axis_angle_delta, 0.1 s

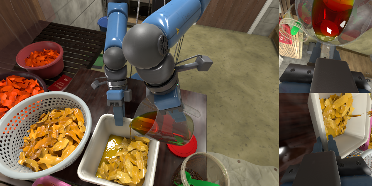R 640 -36 822, 55 22 -80, 82 2 57, 18. L 660 143 993, -10 46 -88, -98 -21 0, 26. Camera 915 84 1362, -61 -12 -78, -25 97 4

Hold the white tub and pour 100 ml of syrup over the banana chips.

right position: -0.1 0.0 0.1; rotation: -0.39 -0.74 0.55 0.1; gripper: 1.5
left position: 0.0 -0.4 0.3; rotation: 1.00 0.08 0.00 1.5; gripper: 0.0
